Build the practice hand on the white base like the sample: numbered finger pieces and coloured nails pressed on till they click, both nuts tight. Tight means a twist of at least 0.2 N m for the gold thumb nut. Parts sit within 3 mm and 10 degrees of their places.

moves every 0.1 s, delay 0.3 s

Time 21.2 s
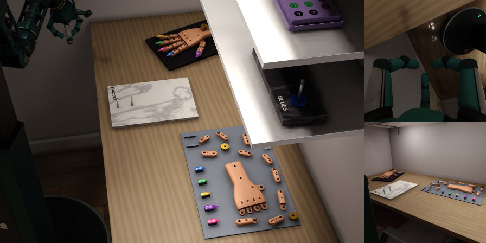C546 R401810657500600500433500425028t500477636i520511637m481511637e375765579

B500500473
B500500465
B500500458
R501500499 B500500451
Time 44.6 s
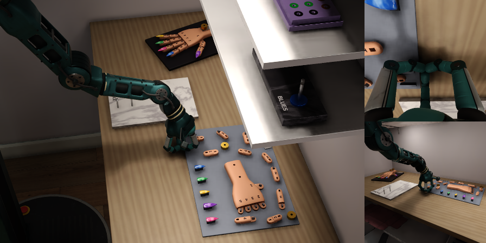C546 R497845552500600500408500538002t500492636i507504635m490506634e419760549

R467500498500503500500m502499502
R467501498
R467501498500502500500m504498500
R467500498500503500500i498499499m505497500
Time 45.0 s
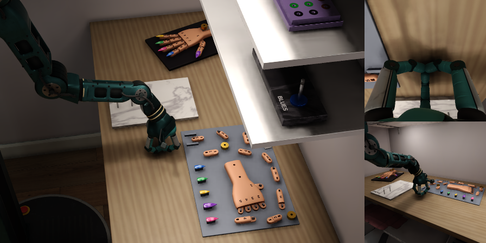C546 R483844551501600500409500542001t500492637i507504636m491505636e403765547

R467500499500503501500t500502498i499499498m502499499
R468501499500502501500t500504497i497498497m503498497
R468501498500502500500
R468500498500502500500
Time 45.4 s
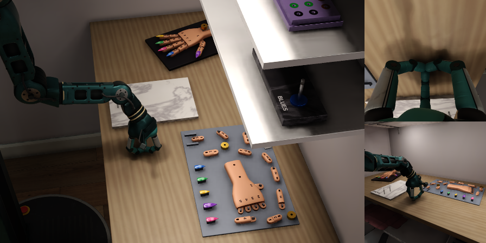C546 R470844550501600500411501545000t500493638i507504638m493504637e392767545

R472500498500502500500
R477501499500502501500
R487501499
Rm502499498
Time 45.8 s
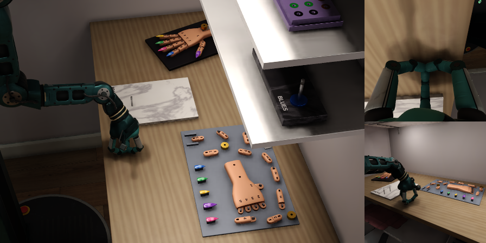C546 R454844550501600500412501548000t500493637i507504637m493504636e377766540

R500500500500500500500t500498498i501501498m499501499
Rt500490499i509505499m492504500
Rt500484501i513508500m489507500
Rt500487500
